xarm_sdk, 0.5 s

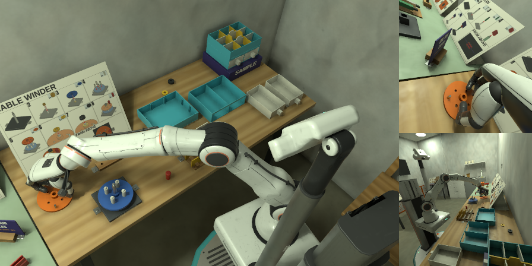R 487 662 799, 0 -1 -100, 62 78 0, 22, tips 24 36 154, 24 97 156, 9 62 105, -14 57 94, -30 55 85. Base. Camera -264 582 1913, 54 -35 -77, -47 -88 7
arm.set_servo_cartesian([486.7, 662.3, 799.0, -179.7, 0.3, 141.5])
arm.set_gripper_position(139)
arm.move_thumb(23.9, 35.9, 154.3)
arm.move_index(23.9, 97.3, 156.2)
arm.move_middle(9.1, 61.7, 105.4)
arm.move_ring(-14.2, 56.9, 93.7)
arm.move_little(-30.5, 55.5, 85.0)
base.move(0.0, 0.0, 0.0)

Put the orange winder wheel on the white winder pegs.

arm.set_servo_cartesian([486.2, 662.7, 787.2, -180.1, 0.0, 141.5])
arm.move_thumb(24.3, 35.9, 154.5)
arm.move_index(23.8, 96.8, 156.2)
arm.move_middle(9.1, 61.6, 105.4)
arm.move_ring(-14.3, 57.3, 93.8)
arm.move_little(-30.4, 55.5, 84.5)
base.move(-0.2, 0.1, 0.0)
